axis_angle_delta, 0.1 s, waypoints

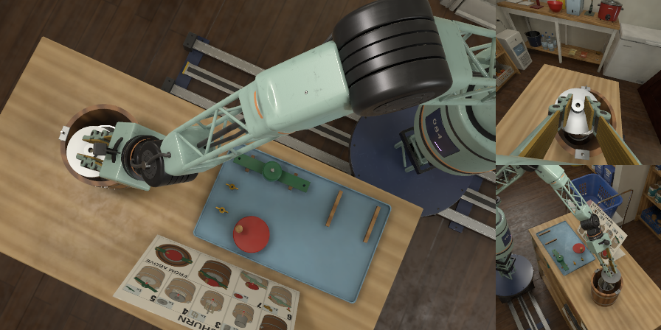R 987 -256 282, 52 -42 -74, -62 -78 0, 31. Base. Camera 738 70 1506, -6 -13 -99, -93 37 1

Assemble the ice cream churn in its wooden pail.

position: 0.1 0.1 -1.7; gripper: 0.0
base: 0.0 0.0 0.0
